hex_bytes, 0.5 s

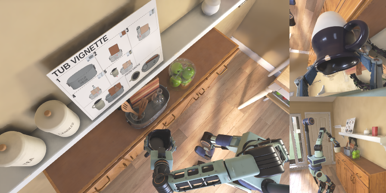R 77 951 132, 2 72 70, -100 0 3, 114. Base. Camera 1154, 0 93 36, 100 0 0

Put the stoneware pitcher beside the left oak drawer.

8027FC7FF8008008003D1BD6BDD80C
